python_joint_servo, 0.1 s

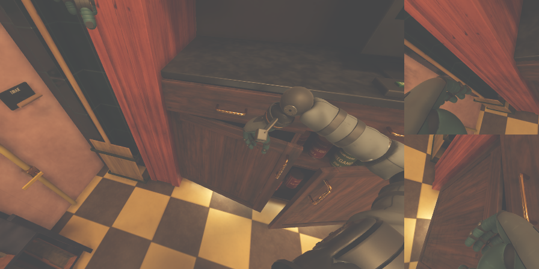R joints -2 75 12 121 69 -86 8, 363 -357 301, -19 -23 -95, 94 24 -25, 29, tips 15 25 125, 21 68 126, 4 69 125, -12 69 122, -27 72 109. L joints 134 -11 -81 21 85 -99 32, 514 -17 665, 0 0 -100, -100 0 0, 96, tips 15 12 123, 21 -106 124, 4 -106 125, -13 -107 122, -28 -104 102. Torso joints 510. Camera 127 -38 717, 63 -31 -71, -44 -90 0
right.servo_j([-0.028, 1.317, 0.206, 2.112, 1.198, -1.493, 0.142])
right.gripper.move(0.029)
right.move_thumb(0.015, 0.025, 0.125)
right.move_index(0.021, 0.068, 0.126)
right.move_middle(0.004, 0.069, 0.125)
right.move_ring(-0.012, 0.069, 0.122)
right.move_little(-0.027, 0.072, 0.109)
left.servo_j([2.331, -0.188, -1.420, 0.361, 1.489, -1.722, 0.552])
left.gripper.move(0.096)
left.move_thumb(0.015, 0.012, 0.123)
left.move_index(0.021, -0.106, 0.124)
left.move_middle(0.004, -0.106, 0.125)
left.move_ring(-0.013, -0.107, 0.122)
left.move_little(-0.028, -0.104, 0.102)
torso.move(0.510)

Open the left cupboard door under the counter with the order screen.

right.servo_j([-0.128, 1.254, 0.116, 2.156, 0.985, -1.412, 0.165])
right.move_thumb(0.015, 0.026, 0.124)
right.move_index(0.021, 0.069, 0.126)
right.move_middle(0.004, 0.068, 0.125)
right.move_little(-0.027, 0.071, 0.109)
